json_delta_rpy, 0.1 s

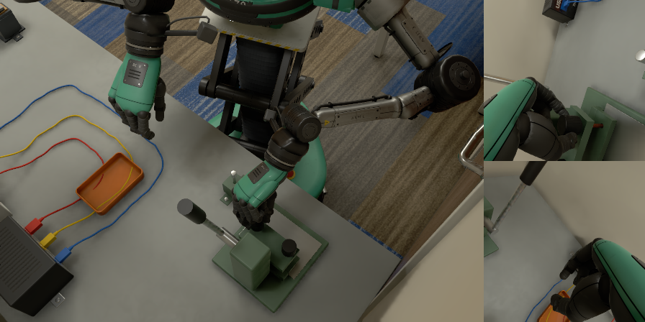R 488 -23 283, 0 0 -100, 100 0 0, 13, tips 15 27 124, 15 66 125, 6 43 75, -10 40 67, -21 39 60. L 532 183 106, 39 26 -88, -67 74 -8, 11, tips 14 -29 124, 15 -65 125, 7 -44 64, -10 -41 57, -22 -40 52. Base. Camera 853 309 958, -45 -20 -87, -35 94 -4

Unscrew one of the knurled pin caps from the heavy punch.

{"left": {"rotation": {"roll": -0.1, "pitch": 0.0, "yaw": 9.8}, "grip": 0.00, "thumb": {"thumb_x": 0.1, "thumb_y": -2.8, "thumb_z": -1.0}, "index": {"index_x": 0.9, "index_y": 2.7, "index_z": -1.0}}}
